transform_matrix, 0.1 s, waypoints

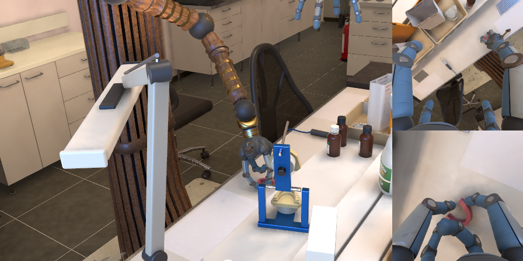R 554 -76 954, 37 -19 -91, -81 41 -42, 0, tips 0 -19 179, 35 0 179, 0 -26 113, -48 1 181. L 684 191 1523, 0 0 -100, 0 -100 0, 195, tips 0 110 179, 110 0 179, 0 -110 179, -110 0 179. Camera 1218 -1472 1892, -51 75 -42, 84 53 -8
right matrix: -0.452 -0.810 0.373 0.554 -0.892 0.408 -0.194 -0.076 0.005 -0.421 -0.907 0.954; gripper: 0.000; thumb: 0.000 -0.019 0.179; index: 0.035 0.000 0.179; middle: 0.000 -0.026 0.113; ring: -0.048 0.001 0.181
left matrix: 1.000 0.000 -0.002 0.684 0.000 -1.000 0.001 0.191 -0.002 -0.001 -1.000 1.523; gripper: 0.195; thumb: 0.000 0.110 0.179; index: 0.110 0.000 0.179; middle: 0.000 -0.110 0.179; ring: -0.110 0.000 0.179

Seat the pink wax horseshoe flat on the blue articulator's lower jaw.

right matrix: -0.452 -0.789 0.416 0.554 -0.892 0.398 -0.214 -0.076 0.003 -0.468 -0.884 0.954; index: 0.036 0.000 0.178; middle: 0.000 -0.026 0.114; ring: -0.042 0.001 0.180
